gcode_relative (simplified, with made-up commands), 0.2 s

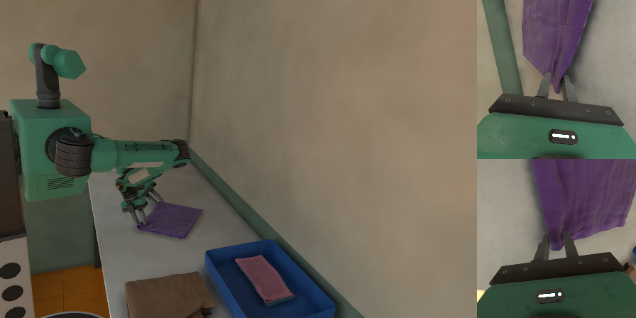R 416 43 30, 26 -27 -93, 66 -65 37, 28. L 586 205 30, 54 -58 -61, -44 43 -79, 24. Base. Camera -173 -1333 889, 61 73 -32, 79 -61 11

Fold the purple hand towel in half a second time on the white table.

T1 G91 G1 X-0.2 Y0.8 Z0.7
T2 G91 G1 X-0.4 Y0.3 Z2.1
